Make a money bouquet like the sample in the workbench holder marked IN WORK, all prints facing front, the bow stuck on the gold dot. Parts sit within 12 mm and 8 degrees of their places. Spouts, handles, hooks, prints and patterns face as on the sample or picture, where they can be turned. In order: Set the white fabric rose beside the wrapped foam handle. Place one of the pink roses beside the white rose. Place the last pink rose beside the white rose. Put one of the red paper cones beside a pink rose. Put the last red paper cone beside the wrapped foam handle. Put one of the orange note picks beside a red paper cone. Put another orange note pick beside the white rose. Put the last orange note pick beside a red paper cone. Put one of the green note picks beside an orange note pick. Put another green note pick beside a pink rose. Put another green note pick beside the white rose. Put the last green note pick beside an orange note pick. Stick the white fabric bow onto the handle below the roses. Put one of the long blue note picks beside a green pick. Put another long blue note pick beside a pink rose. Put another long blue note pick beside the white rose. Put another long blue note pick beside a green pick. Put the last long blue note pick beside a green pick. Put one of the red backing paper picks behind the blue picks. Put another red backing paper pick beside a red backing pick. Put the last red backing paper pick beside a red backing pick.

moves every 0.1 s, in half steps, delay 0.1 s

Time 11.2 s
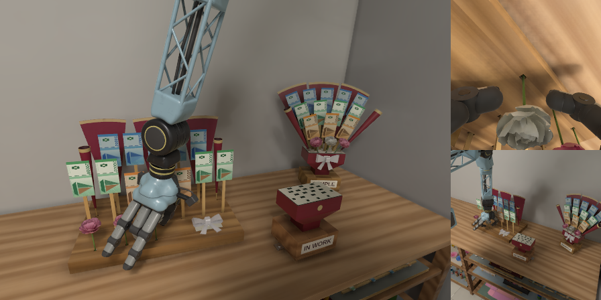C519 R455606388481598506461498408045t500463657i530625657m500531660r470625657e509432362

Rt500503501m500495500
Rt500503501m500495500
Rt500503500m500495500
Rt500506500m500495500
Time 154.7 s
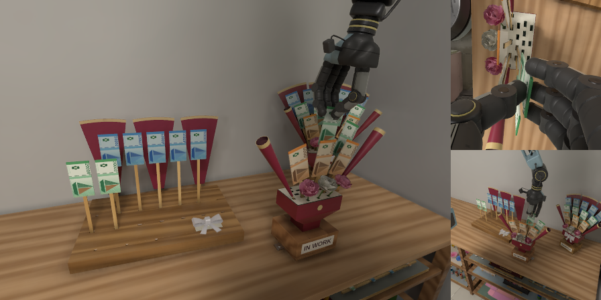C519 R570526408485599504457490590000t500490675i530508677m500510678r470508677e559362344

R498516497500496500500
R499516498
R499514498
R497514500
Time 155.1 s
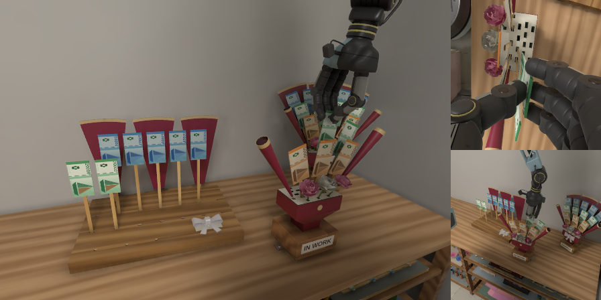C519 R569529408484599503455490589000t500490675i530508677m500510678r470508677e560363345

R497516500
R497516500
R499514498
R499514498
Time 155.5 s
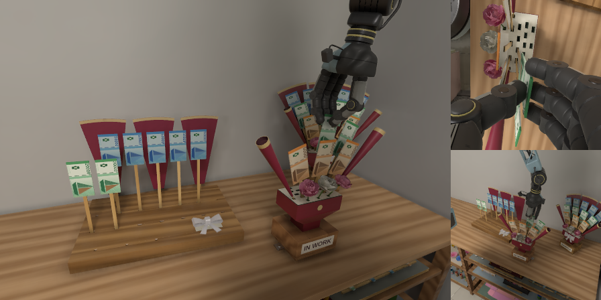C519 R569531408484599503455490589000t500490675i530508677m500510678r470508677e560365346

R497516500
R497516500
hold
R499506498
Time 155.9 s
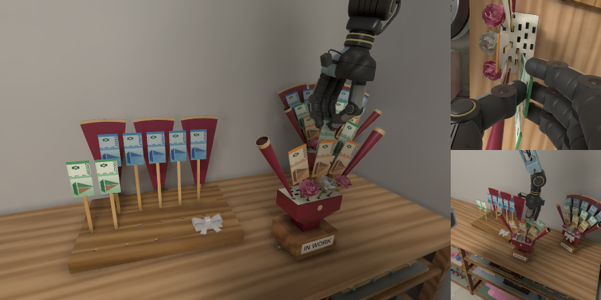C519 R569533407484599503455490589000t500491675i530508677m500510678r470508677e560366348

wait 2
R500502500t500508496i500496498m500491496r500496498
R500500497t500503499i500499500m500497499r500499500
Rt500499500i500501500m500501500r500501500
R500500500
